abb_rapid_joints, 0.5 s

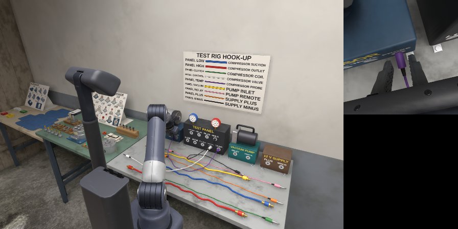R joints -27 48 65 -18 42 38, 656 245 873, 47 0 -88, 0 -100 0, 29. Torso joints 409. Base. Camera -466 -441 1643, 77 49 -41, 52 -85 -3
MoveAbsJ [-26.6,47.8,65.5,-18.2,42.5,37.8], vmax, fine, tool0;
g_MoveTo 29.4;
Set_torso [409.5];
Set_base [0.0,0.0,0.0];

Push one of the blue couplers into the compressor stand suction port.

MoveAbsJ [-25.2,36.3,75.9,-7.9,39.9,15.5], vmax, fine, tool0;
g_MoveTo 35.4;
